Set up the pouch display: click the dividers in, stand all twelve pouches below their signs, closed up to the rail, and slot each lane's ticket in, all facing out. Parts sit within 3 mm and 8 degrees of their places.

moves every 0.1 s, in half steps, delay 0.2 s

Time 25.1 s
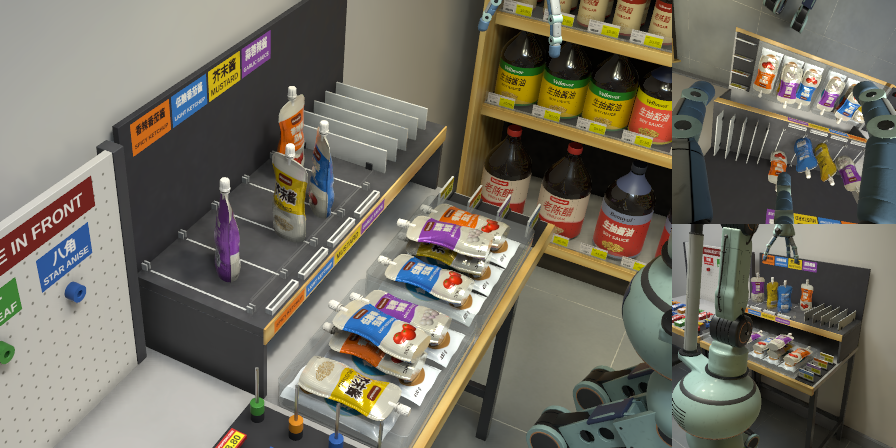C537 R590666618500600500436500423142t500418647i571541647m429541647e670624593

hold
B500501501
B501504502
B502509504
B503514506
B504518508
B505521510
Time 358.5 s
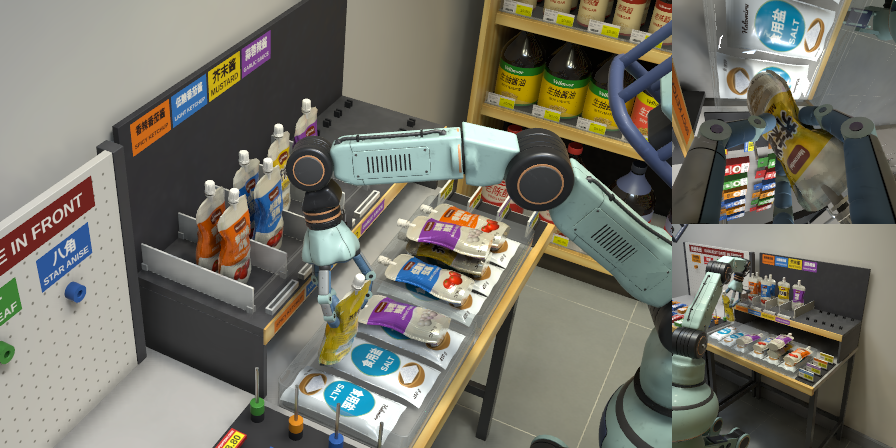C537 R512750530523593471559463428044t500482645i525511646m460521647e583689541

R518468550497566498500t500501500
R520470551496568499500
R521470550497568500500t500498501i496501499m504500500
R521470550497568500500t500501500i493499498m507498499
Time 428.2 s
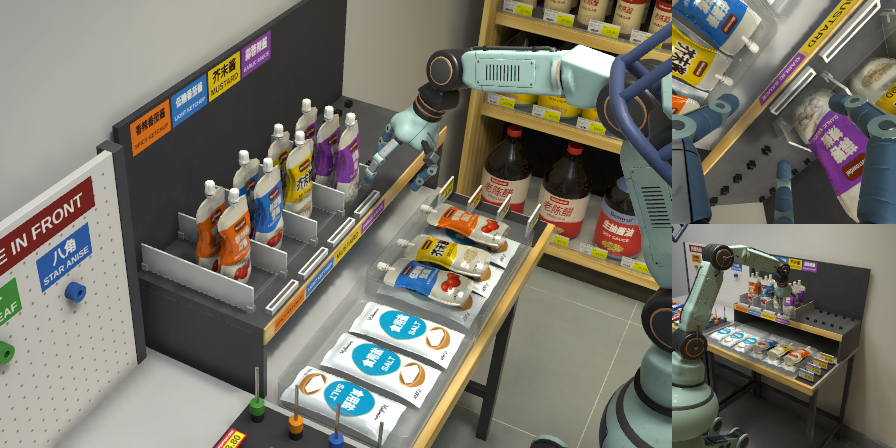C537 R535742615466594507409465524100t500442647i550529647m450529647e620665555

R570580506479512443500
R570580506479512443500
R566576504480510446500
R561570504480510449500
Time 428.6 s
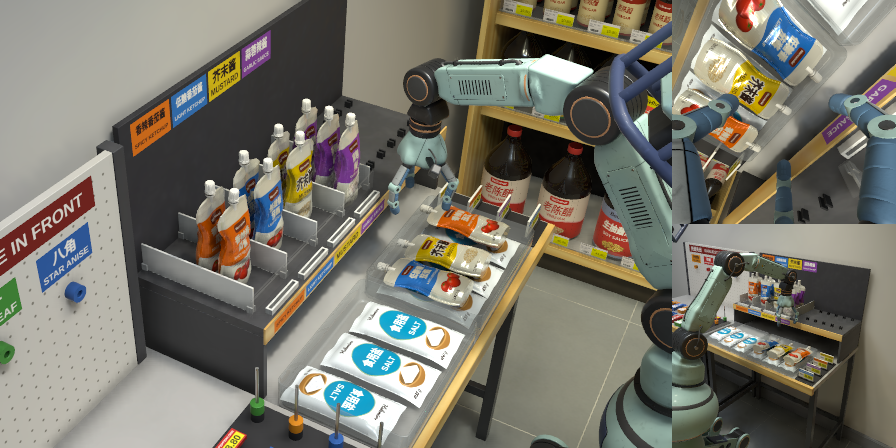C537 R550759616505600495406507534100t500442647i550529647m450529647e611673563

R552560503484510457500
R542548503489508465500
R529532501492504477500
R519522501493502485500
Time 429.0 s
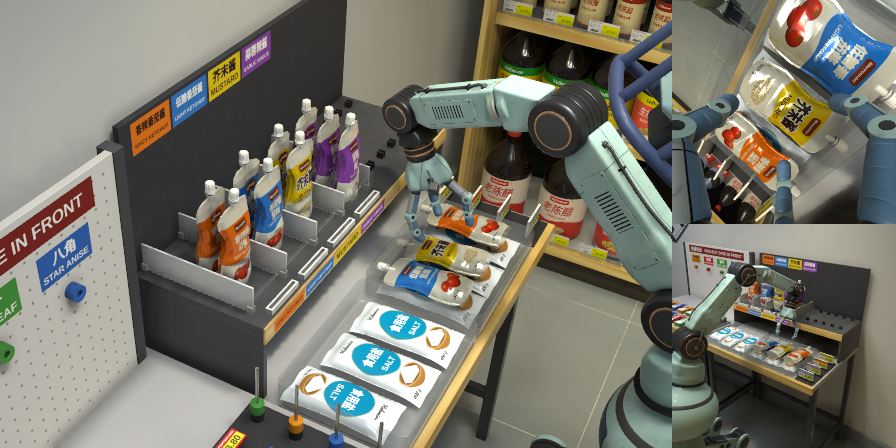C537 R563772617538591481418542538100t500442647i550529647m450529647e601685574

R509510501
R503504500500500497500
hold
hold
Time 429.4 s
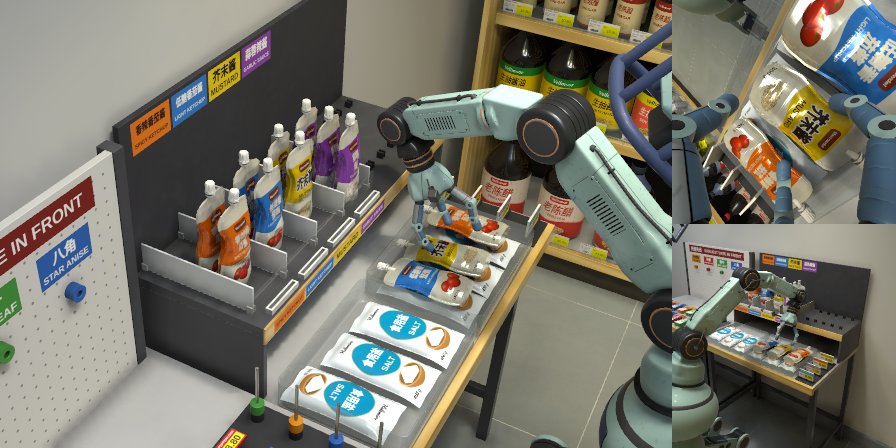C537 R567776617546586477423551538100t500442647i550529647m450529647e598691578

R498512499500502500500
R498526496500504500500
R500534497
R501536498
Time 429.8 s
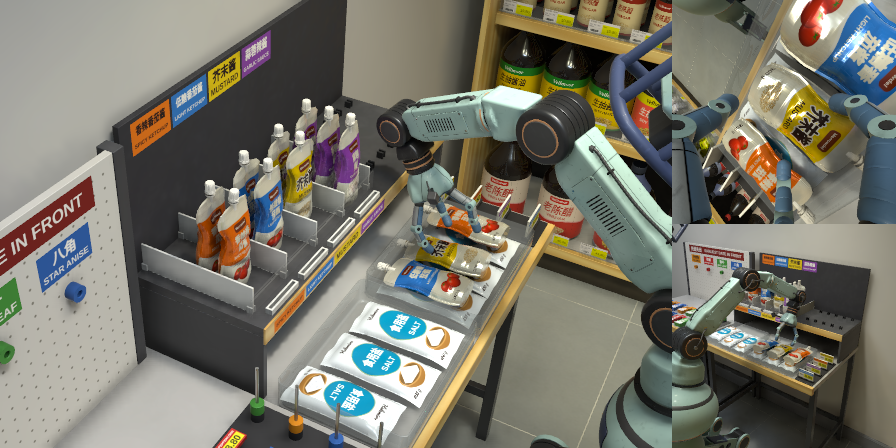C537 R567778617546586477423552538100t500442647i550529647m450529647e597691578

R501532498
R500528497
R498524499
R498520499
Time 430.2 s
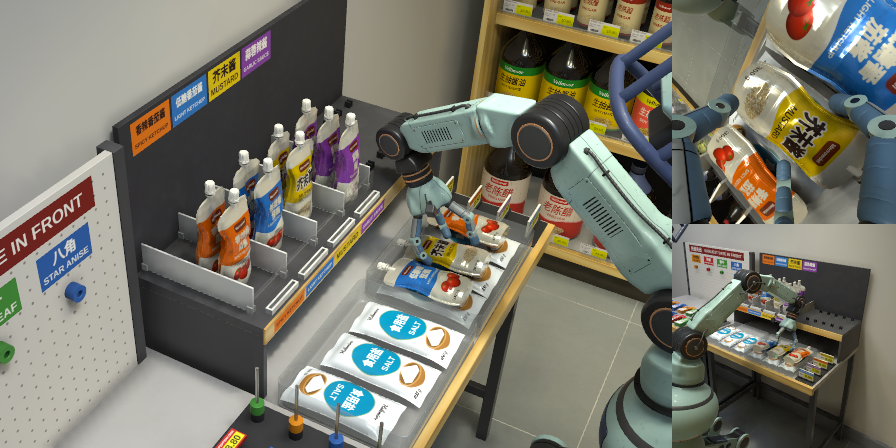C537 R567785616546586476424552539100t500442647i550529647m450529647e596694579

R498512499
hold
hold
Rt500504500i498499500m502499500
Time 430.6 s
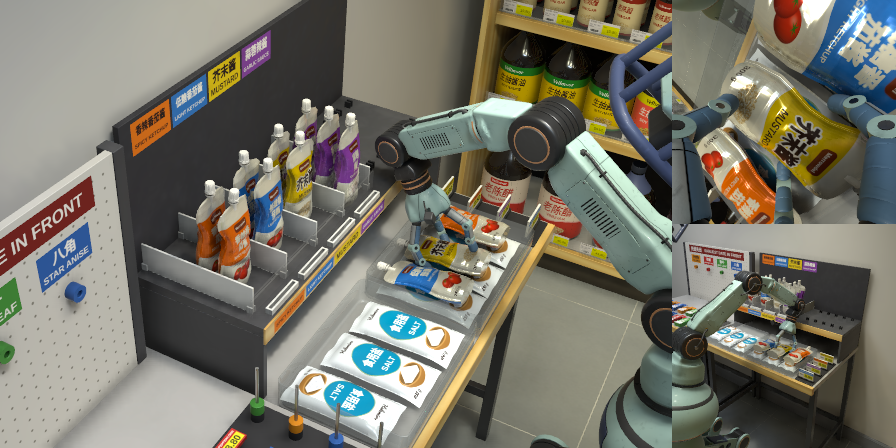C537 R567789616546586476424552539099t500442647i549528647m450529647e595696580

Rt500507500i494497500m506497500
R498502499t500503500i499499500m501500500
Rt500505500i495497500m505497500
R499500502t500498500i499499500m501499500
R499500502t500501500i494497500m506497500
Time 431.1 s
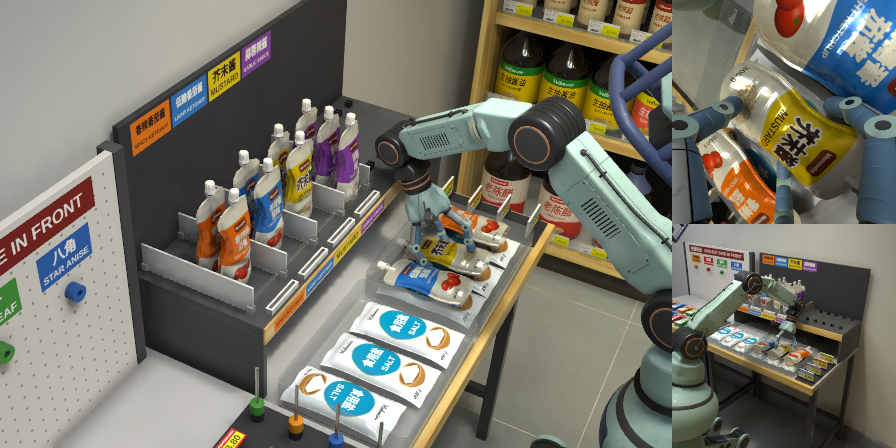C537 R567789616546586476424552539090t500447647i545526647m453527647e595696580

R499502502t500503500i499499500m504498500
R497502500i496498500
R496502502t500504500i498499500m504498500
Rt500501500m501499500
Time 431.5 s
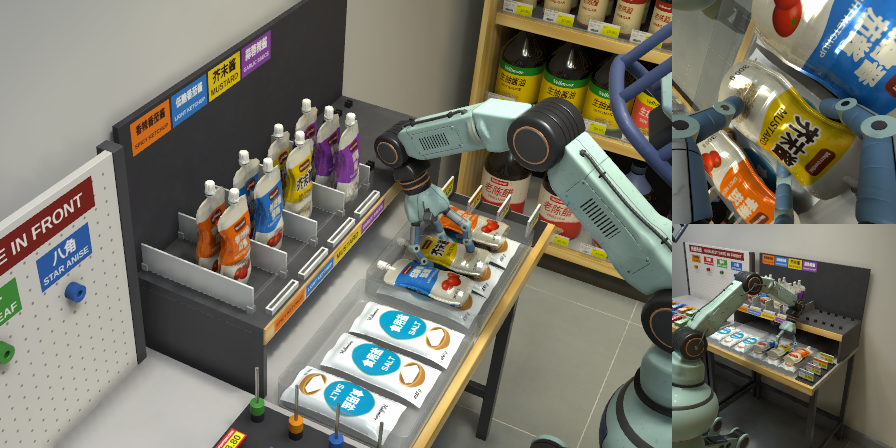C537 R566789616546586476424552539084t500448647i542524647m456525647e595696580

R497502500t500505500i494497499m506497499
R497502500i493497499m507497499
R496502502t500505499i493497499m507497499
R496502502t500505499i494497499m507497499
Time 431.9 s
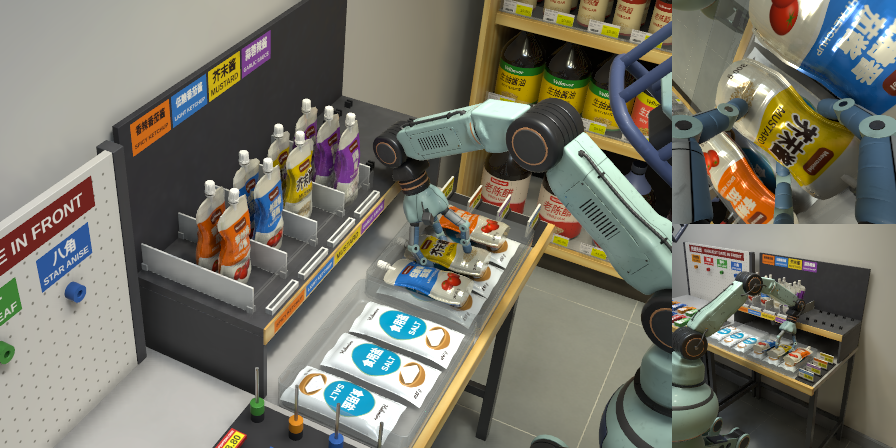C537 R566789617546586476424552539079t500452647i540522647m458523647e594697580

R497502500t500505499i494497499m508497499
R497502500t500505500
R496502502t500505500i494498500m506498500
R496502502m506498500
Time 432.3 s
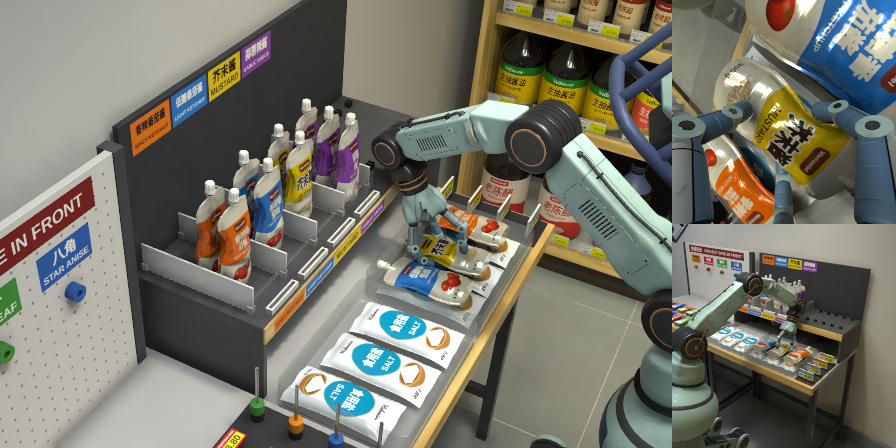C537 R565790617546585476424552539068t500457646i535519646m463520646e594698580

R496500502t500505499i494498499m506498499
R499496502i494498499m507498499
R500488500t500505500
R500482500i494499499m506498499
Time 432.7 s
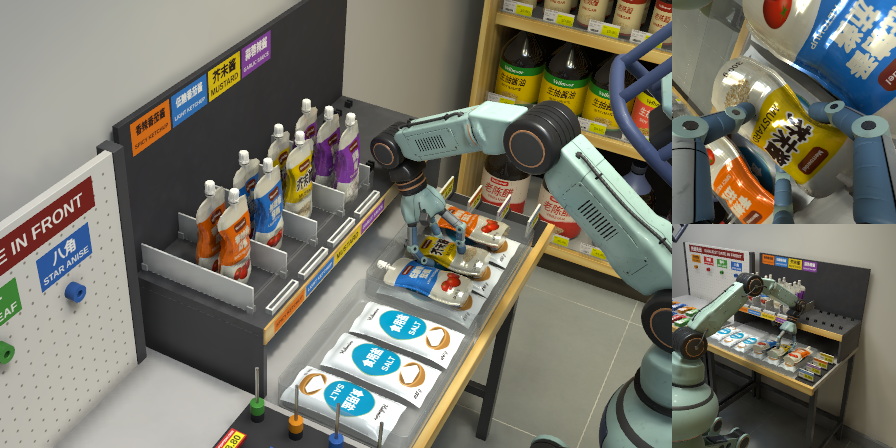C537 R565790617546585476424552539063t500459646i533517646m465519646e594698581

R503476500t500503500i494499499m507497499
R504468498t500503500i493498499
R507464497t500503500m507497499
R508462496i493497499m507497499
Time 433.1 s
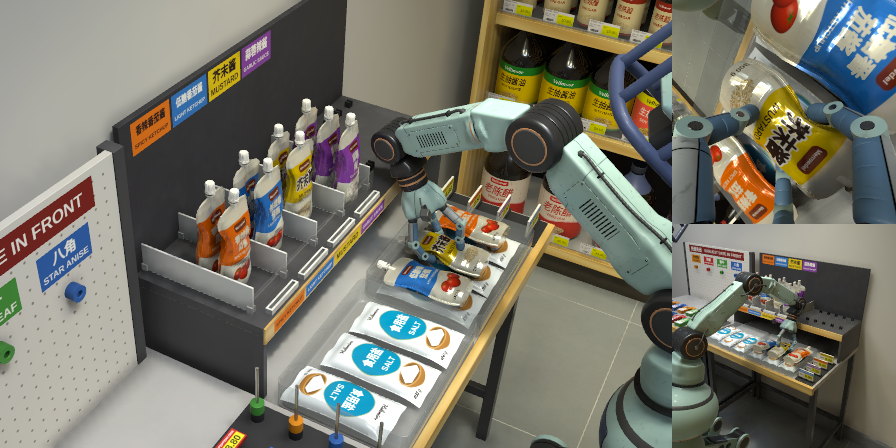C537 R565787617546586476424552539058t500464646i532517646m466518646e594696580

R508472496t500504500i500502500m500501500
hold
Rt500504501
Rt500503501i499500500m501500500
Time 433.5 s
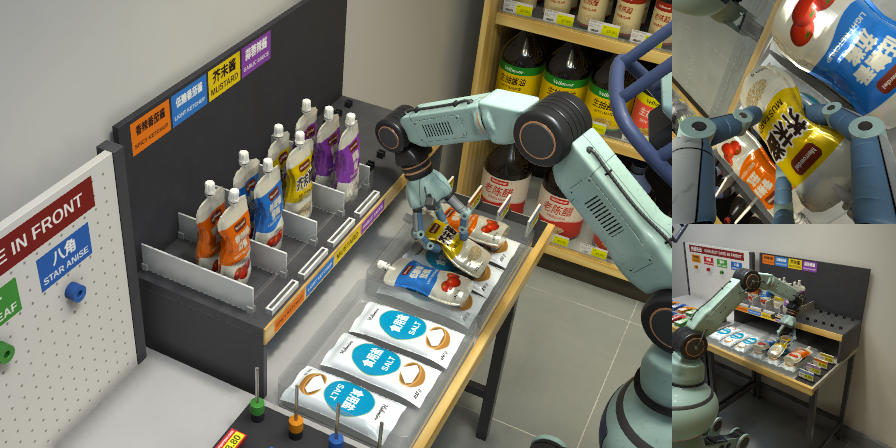C537 R567780616546586476424552539054t500467646i531517647m467518647e597692578

Rt500504501m501500500
Rt500502499i495497499m505497499
R500498500t500502499i497498499m503498499
R500496500t500501500i489494500m511494500
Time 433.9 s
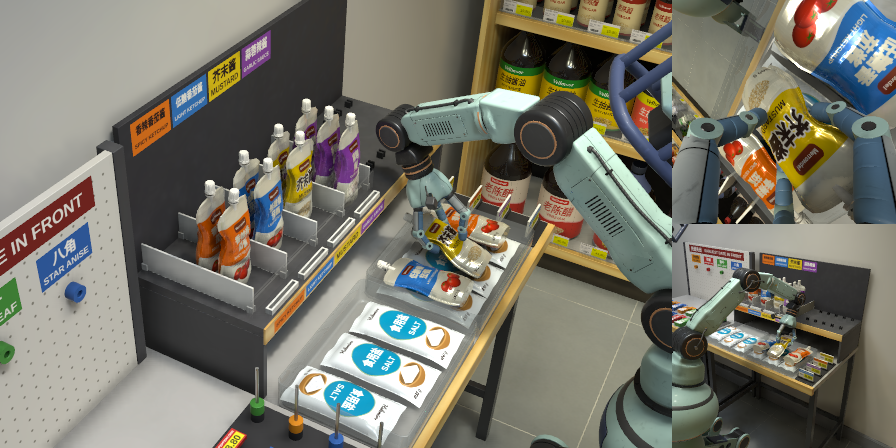C537 R567780616546586476424552539055t500473647i534519647m465520647e597692578

Ri489494500m511494500
Ri493496499m511494499
R500498500t500503499i494498497m505498498
Rt500507498i490496496m508496497
Rt500502499i492497498m506497498
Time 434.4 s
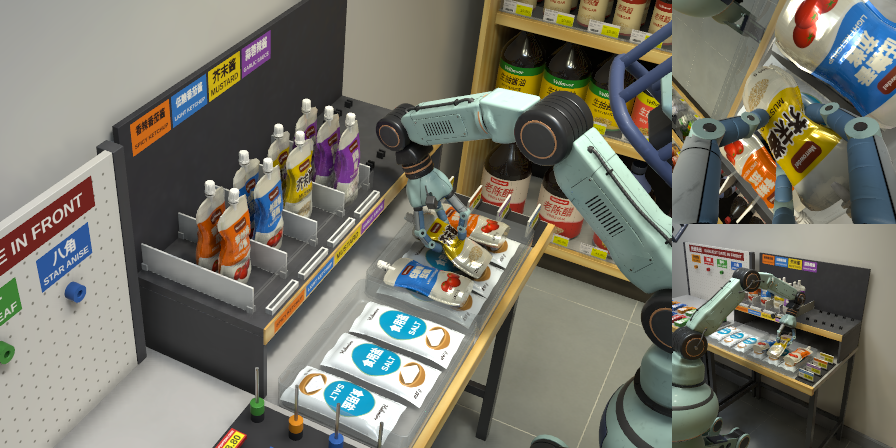C537 R567779616546586476424552539047t500474647i530516648m469517648e597692578

Rt500502499i490496497m510495497
Rt500497501i498501499m502500499
R501492498504500505500t500501500i494498498m506498498
R505484496506500512500t500502500i492497498m507497498
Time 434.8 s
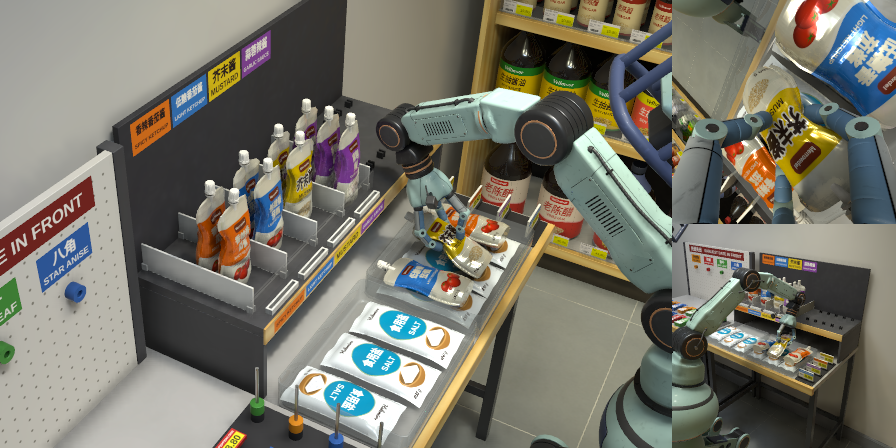C537 R567779616546586476424552539043t500478645i529515647m470516647e597692578

R512472494513500527500
R516464492522500541500
R520458490528500550500t500501500
R521456488529500553500m508497498
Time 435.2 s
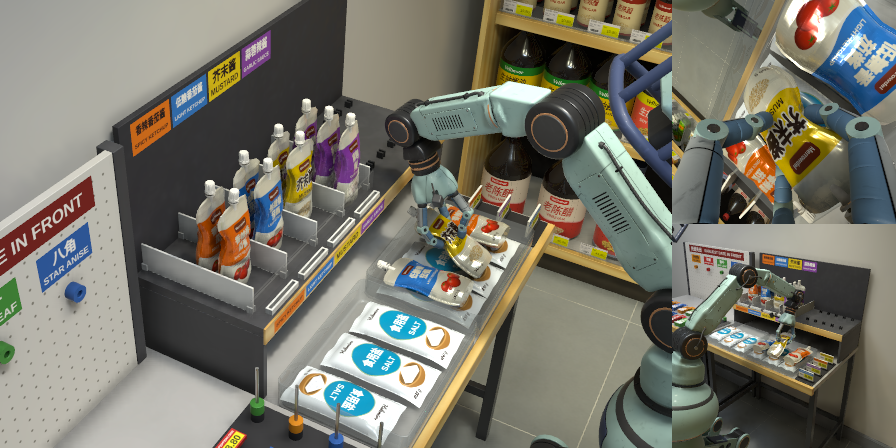C537 R568777616537591481419542541042t500479645i529515647m470516647e602684574

R520452490526500553500t500501500
R519446491527500552500i492498498
R514442491524502542500t500501500
R505434489518500533500i492498498m508498498
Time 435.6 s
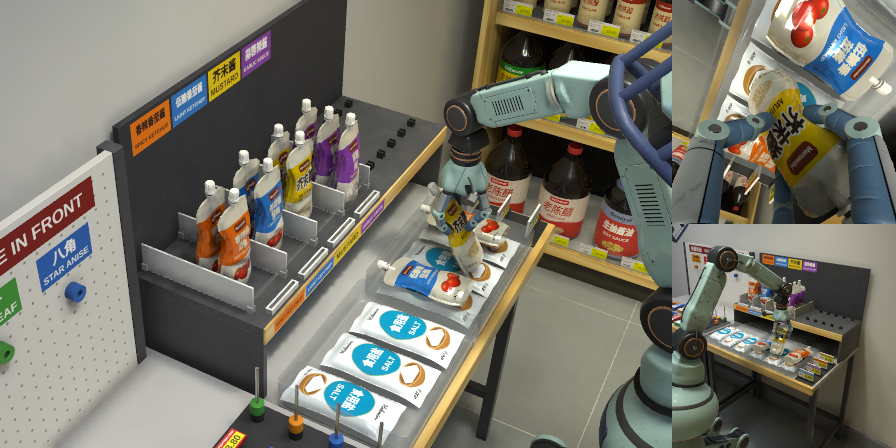C537 R571768614499600500411499545040t500480645i528514647m471515647e622665557

R490428483511500523500t500501500
R476428475507500515500
R454428464505500511500i492498498
R437432457504500508500t500501499m508498498
